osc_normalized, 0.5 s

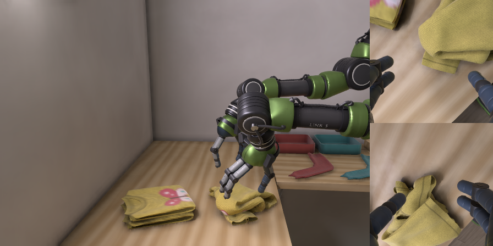R 630 32 99, 4 -4 -100, -71 -70 0, 69, tips 0 -43 146, 12 43 147, -12 42 147. L 553 241 98, 35 -13 -93, -70 -69 -17, 100, tips 0 59 145, 12 -58 147, -12 -58 147. Base. Camera 444 1049 467, 31 -93 -23, -95 -31 -3

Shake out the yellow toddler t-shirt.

[0.008, 0.033, -0.175, 0.000, 0.000, 0.000, -0.10, 0.000, 0.000, 0.000, 0.000, 0.000, 0.000, 0.000, 0.000, 0.000, 0.020, -0.005, -0.173, 0.036, 0.168, -0.056, -0.59, 0.000, 0.000, 0.000, 0.000, 0.000, 0.000, 0.000, 0.000, 0.000, 0.000, 0.000, 0.000]
